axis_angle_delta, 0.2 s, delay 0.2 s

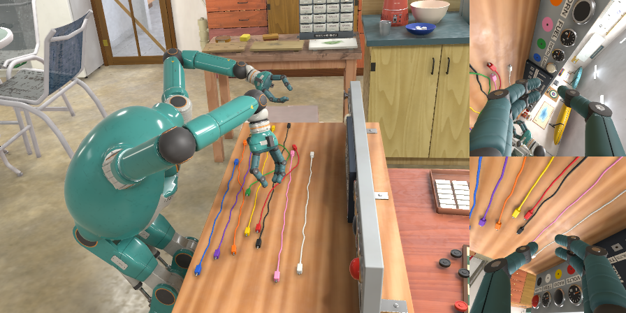R 540 -170 966, 21 -28 -94, 67 74 -7, 26, tips 0 -24 146, 12 19 147, -12 19 147. L 495 415 1006, 87 -43 -26, 41 33 85, 26, tips 0 24 145, 12 -19 146, -12 -19 146. Base. Camera 800 -1381 1717, -25 84 -47, 97 24 -8

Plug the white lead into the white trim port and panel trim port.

right position: 1.9 -3.6 -0.8; rotation: -0.26 -0.38 -0.89 11.7; gripper: 1.1; thumb: 0.0 0.7 -0.2; index: 0.0 -0.4 -0.1; middle: 0.0 -0.4 -0.1
left position: 2.1 -1.7 -2.4; rotation: -0.74 0.00 0.67 28.2; gripper: 1.3; thumb: 0.0 -0.6 -0.1; index: 0.0 0.4 -0.1; middle: 0.0 0.4 -0.1
